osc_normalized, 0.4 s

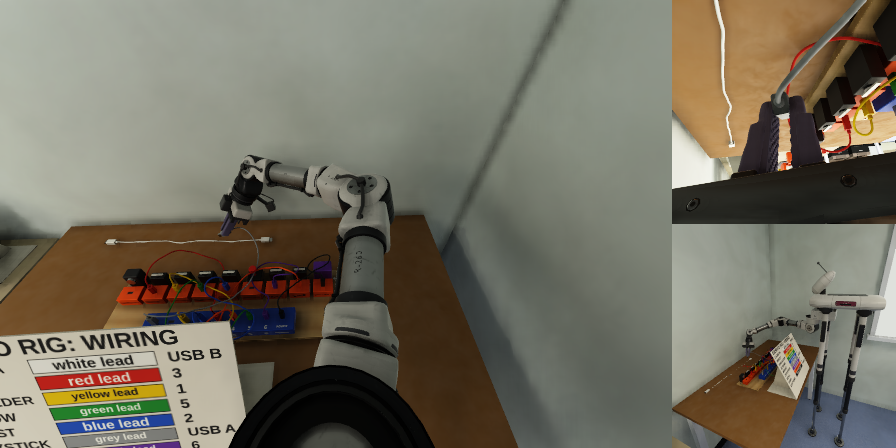R 787 308 911, -22 56 -80, -93 -37 0, 11. Base. Camera 250 -3 1482, 69 -3 -72, -4 -100 0

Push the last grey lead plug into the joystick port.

[-0.007, -0.022, 0.229, -0.165, -0.103, 0.405, 1.00, 0.000, 0.000, 0.000]
